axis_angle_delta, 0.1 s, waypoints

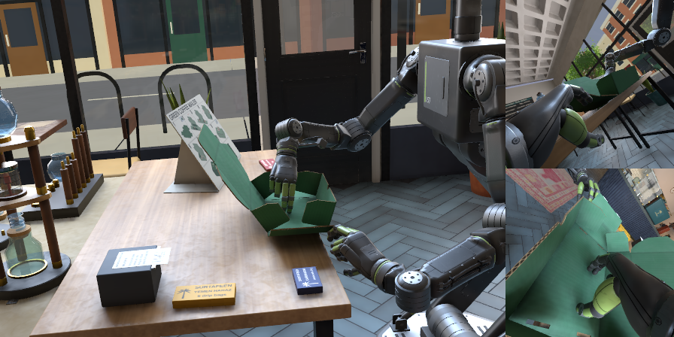R 512 -35 797, 14 0 -99, 14 99 2, 69, tips 14 4 124, 23 88 125, 7 88 125, -10 41 64, -21 39 58. L 421 272 780, 43 -74 -51, -26 44 -86, 69, tips 15 -5 124, 24 -89 125, 7 -89 125, -10 -41 66, -22 -39 60. Base. Camera 641 1320 1329, -3 -96 -29, -100 5 -7

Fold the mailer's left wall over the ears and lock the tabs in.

right position: 0.0 -0.1 -0.6; rotation: 0.81 0.32 -0.50 0.8; gripper: 6.7; thumb: 0.2 0.2 0.1; index: 0.1 -0.1 0.0; middle: 0.0 0.0 0.0; little: 0.0 0.0 0.0
left position: 1.4 -1.0 4.5; rotation: 0.52 0.29 -0.80 3.2; gripper: 7.0; thumb: 0.0 0.1 0.0; index: 0.0 0.0 0.0; middle: -0.1 0.0 0.0; ring: 0.0 0.0 0.0; little: 0.0 0.0 0.0
base: 0.0 0.0 0.0
